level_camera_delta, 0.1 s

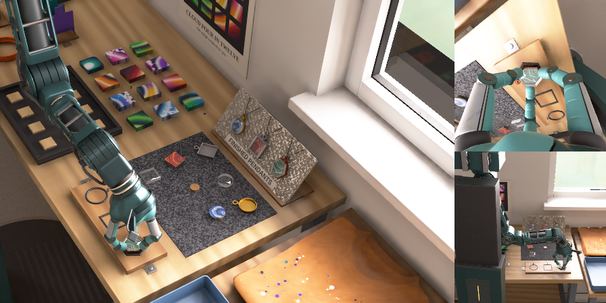R -107 1262 1027, 0 100 0, -91 0 41, 33, tips 0 -24 152, 21 12 152, -22 13 152. Base. Camera 1300, 5 69 72, 100 -7 0

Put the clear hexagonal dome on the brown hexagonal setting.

R500501500500500500485t500503499i496498499m504497499 B500500500
